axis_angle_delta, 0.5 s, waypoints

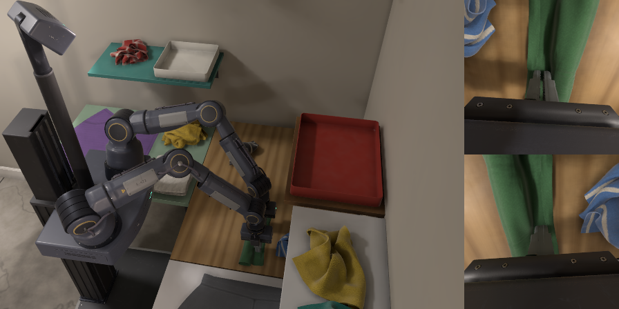R 600 -13 764, 8 -1 -100, 100 -6 8, 0. L 603 101 764, 9 0 -100, -99 6 -9, 4. Base. Camera 681 -927 2154, -13 70 -70, 99 16 -2

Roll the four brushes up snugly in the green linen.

right position: 0.4 -0.1 -0.1; rotation: -0.33 -0.37 -0.87 0.1; gripper: 1.3
left position: 0.4 0.0 -0.2; rotation: -0.78 0.63 0.01 0.5; gripper: 1.3
base: 0.0 0.0 0.0
